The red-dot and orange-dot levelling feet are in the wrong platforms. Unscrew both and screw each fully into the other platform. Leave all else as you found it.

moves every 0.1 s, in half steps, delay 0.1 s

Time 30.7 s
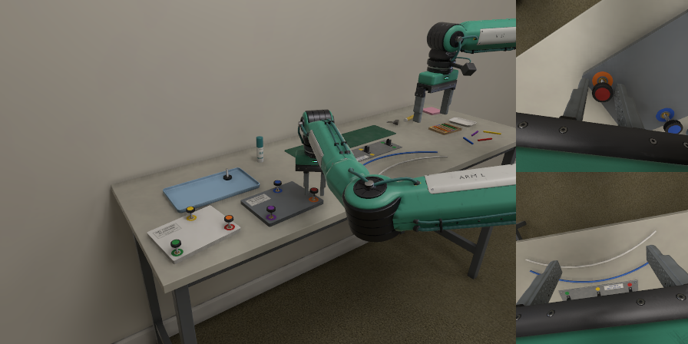C528 R620592503500600500414500449110e712538521 L536642485500600500403500526034e548594392

L502498500502610500500
L502498500502610500500
L502498498500610500500
L502496498500612502500
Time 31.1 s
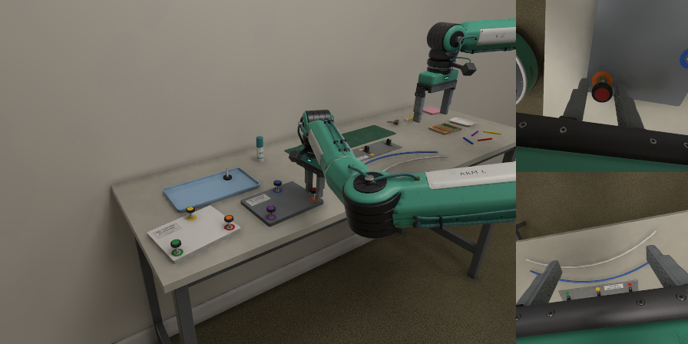C528 R620592503500600500414500449110e712538521 L536642485500600500454500589034e547592391

L502496500502610500500e499490506
L504496500502610500500
L504498498500610500500
L502498498500612500500
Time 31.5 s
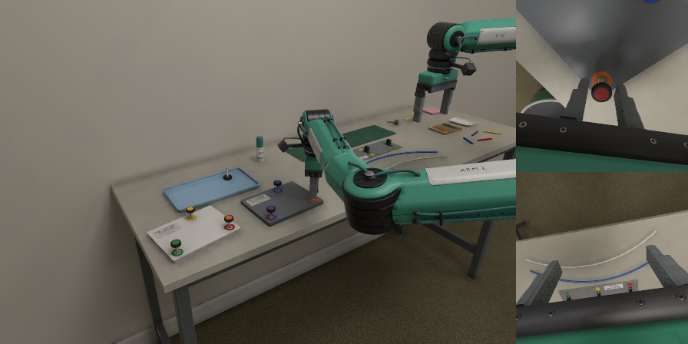C528 R620592503500600500414500449110e712538521 L536642485500600500534500594034e547590391

L502496500502610500500e498486504
L502496500502602500495
L502496498500562500500
L502498498500510500495
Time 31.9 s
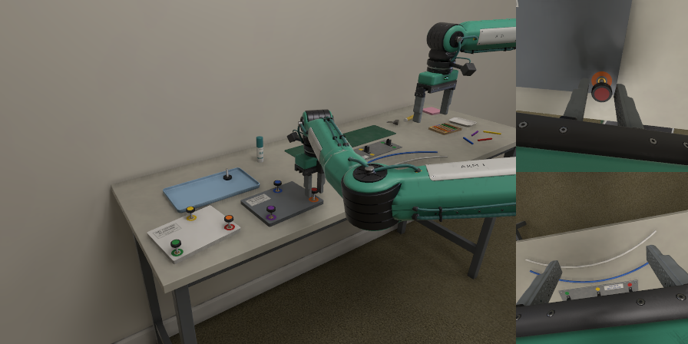C528 R620592503500600500414500449110e712538521 L536642485500600500591500541028e546587391

L502498500500452500500
L502498500500410502495
L502498500500392502500
L504498498500390500495
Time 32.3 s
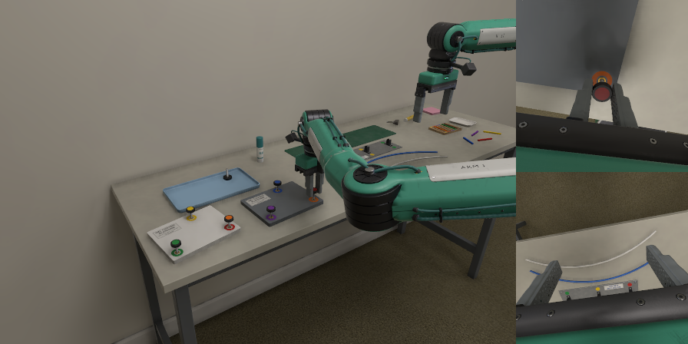C528 R620592503500600500414500449110e712538521 L536642485500600500578500563024e546588391

L504498498500388500500
L502498498500388500500e501502506
L502498498500390500500
L502498498498390500500
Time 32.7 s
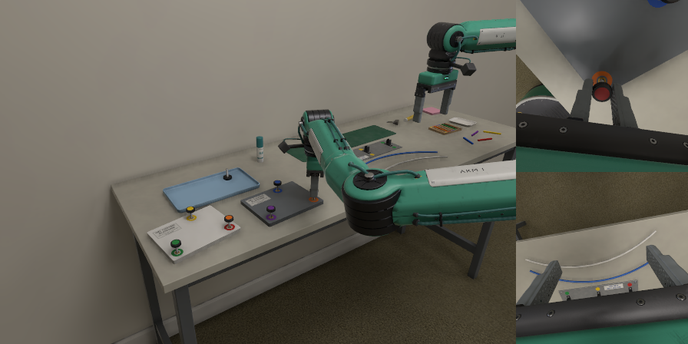C528 R620592503500600500414500449110e712538521 L536642485500600500506500600023e547590391

L502498500498388500500
L502498500500390500500
L502498498500390500500
L502498498500388500500
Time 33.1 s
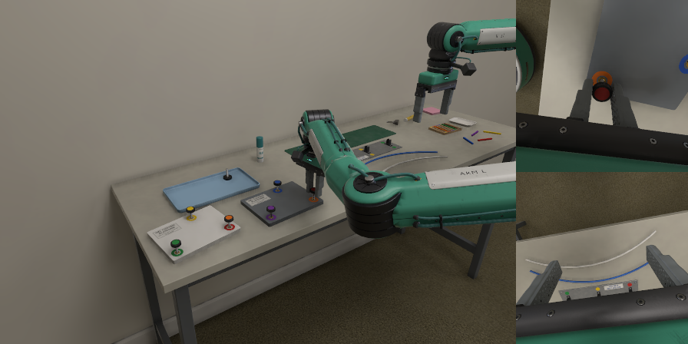C528 R620592503500600500414500449110e712538521 L536642485500600500431500572023e547592392

L504498498498390500500e503504506
L504498498500390500500
L504498498500388500500
L502498498500388498500
